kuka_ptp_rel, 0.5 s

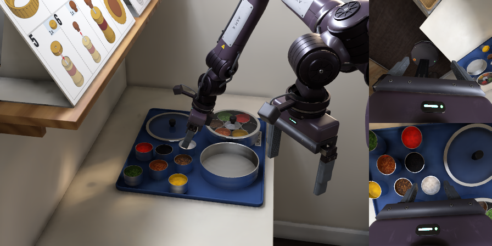R joints -1 111 -74 97 0 1 -46, 229 -661 68, 26 -22 -94, -64 -77 0, 68. L joints 156 -3 -123 105 -32 54 -152, 369 -72 397, 0 0 -100, 0 -100 0, 110. Torso joints 758. Base. Camera 880 387 908, -44 -72 -54, -86 52 1

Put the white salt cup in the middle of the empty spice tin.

R: PTP_REL {A1 -0.56, A2 -3.99, A3 0.23, A4 -2.90, A5 0.38, A6 -1.12, A7 -0.99}
R: GRIP(27.7)
L: PTP_REL {A1 0.01, A2 0.05, A3 -0.01, A4 0.05, A5 0.01, A6 -0.02, A7 -0.01}
